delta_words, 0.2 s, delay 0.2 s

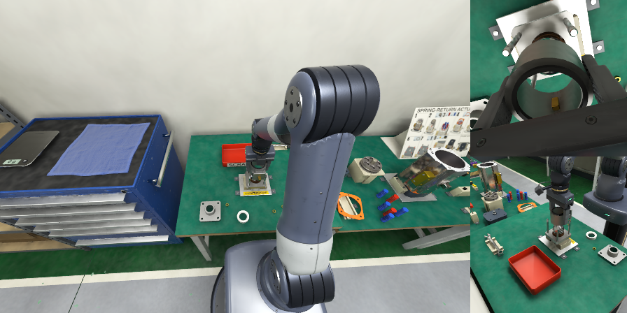R 97 606 445, 0 100 1, 100 0 5, 72. Base. Head -3 50. Camera 753, 0 77 64, 100 0 0

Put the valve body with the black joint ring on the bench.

R right 1 up 25 away 1 tipaway 0 close 11 B500500500 E500500
